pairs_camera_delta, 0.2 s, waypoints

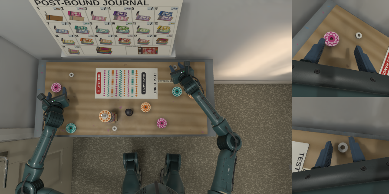R 158 -165 1169, -26 -57 78, 94 -34 6, 37. L -442 -24 1081, -26 -57 78, 93 -36 5, 67. Base. Camera 1185, 1 -13 -99

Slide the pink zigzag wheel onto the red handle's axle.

R: position x=-1 y=+0 z=+0 | L: position x=-40 y=-29 z=+65 rotation rx=-0.1 ry=-1.3 rz=-8.7 | base forward=+1 left=+0 turn_left=+0.0
